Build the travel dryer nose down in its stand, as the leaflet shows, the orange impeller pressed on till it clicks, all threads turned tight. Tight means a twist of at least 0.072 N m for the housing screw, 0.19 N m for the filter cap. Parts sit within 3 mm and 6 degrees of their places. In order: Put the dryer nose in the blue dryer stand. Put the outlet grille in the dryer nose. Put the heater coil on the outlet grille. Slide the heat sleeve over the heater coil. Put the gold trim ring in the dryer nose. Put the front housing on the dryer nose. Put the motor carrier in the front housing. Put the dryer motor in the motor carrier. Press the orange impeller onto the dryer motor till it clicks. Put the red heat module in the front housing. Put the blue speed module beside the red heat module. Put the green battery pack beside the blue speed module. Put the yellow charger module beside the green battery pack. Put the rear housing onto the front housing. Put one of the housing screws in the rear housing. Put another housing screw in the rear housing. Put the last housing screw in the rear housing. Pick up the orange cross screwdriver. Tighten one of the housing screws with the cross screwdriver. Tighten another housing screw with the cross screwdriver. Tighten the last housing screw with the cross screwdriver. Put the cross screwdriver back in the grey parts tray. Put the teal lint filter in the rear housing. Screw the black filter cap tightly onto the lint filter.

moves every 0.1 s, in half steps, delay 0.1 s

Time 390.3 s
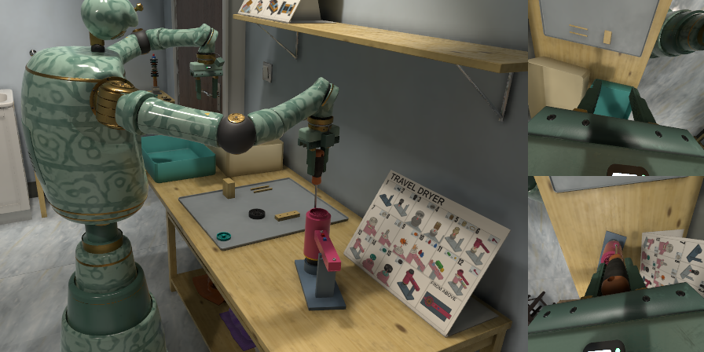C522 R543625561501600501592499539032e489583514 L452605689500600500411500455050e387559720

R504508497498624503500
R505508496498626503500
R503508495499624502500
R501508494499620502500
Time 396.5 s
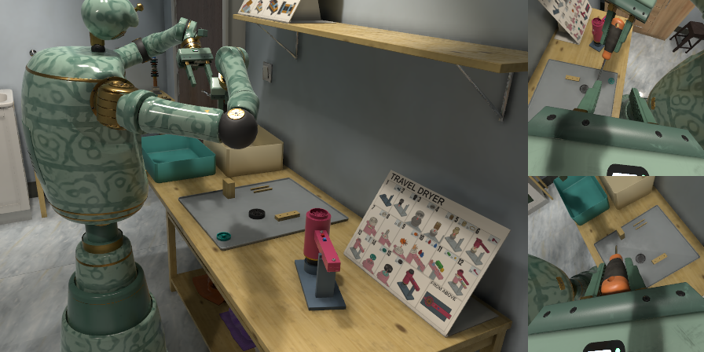C522 R476597616489578561598500518032e490581516 L455583640532571437411500454050e386568722

R445488536514466503500
R454490529511472504500
R466492520507480504500
R483496509503490502500
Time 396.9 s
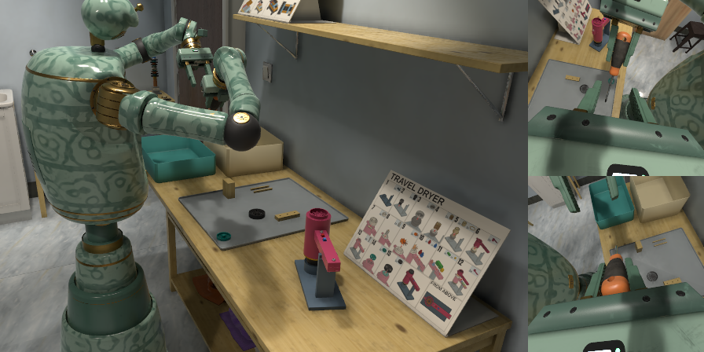C522 R464594624470572563590500543032e492586526 L455583640532571437411500454050e386568722

R495498502502496501500
hold
hold
L503516486498500499500
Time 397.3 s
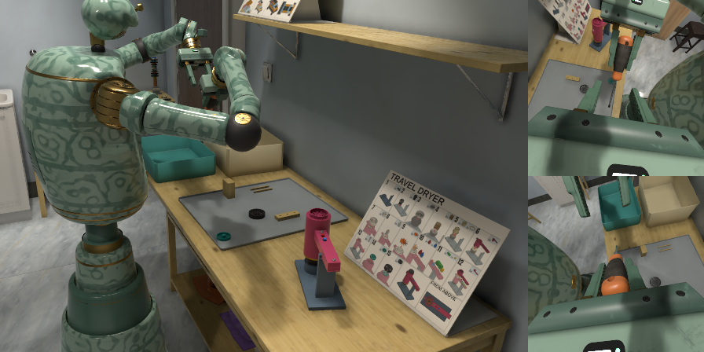C522 R462594624468571563589500546032e492586526 L455583640532571437411500454050e386568722

L507532472
L513544461497502498500
L516548459
L517548457498500499500
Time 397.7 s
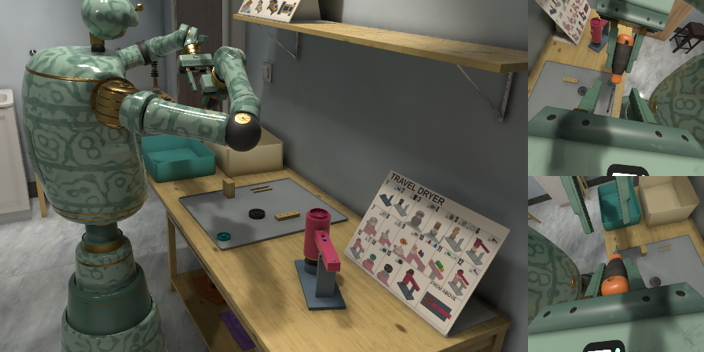C522 R462594624468571563589500546032e492586526 L457590634533569435411500455050e391572720

L518544460
L518536464
L514528471
L507516483
